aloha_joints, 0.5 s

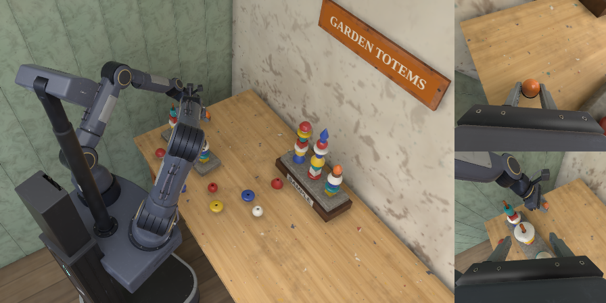R joints -23 21 7 105 -14 30 -12, 479 20 246, 40 43 -81, 74 -67 0, 80. L joints -3 56 -8 74 35 32 -84, 665 106 51, 38 -49 -79, -79 -61 0, 37. Torso joints 475. Base. Camera -354 -837 1428, 50 40 -76, 62 -78 0
[-0.048, 0.981, -0.142, 1.297, 0.619, 0.551, -1.474, 0.34, -0.404, 0.375, 0.117, 1.838, -0.247, 0.517, -0.213, 0.73, 0.475, 0.000, 0.000, 0.000]

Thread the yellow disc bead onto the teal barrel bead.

[-0.359, 0.747, -0.379, 1.403, 0.518, 0.672, -1.122, 0.01, 0.011, 0.364, 0.353, 1.906, -0.020, 0.588, -0.845, 0.73, 0.476, 0.000, 0.000, 0.000]
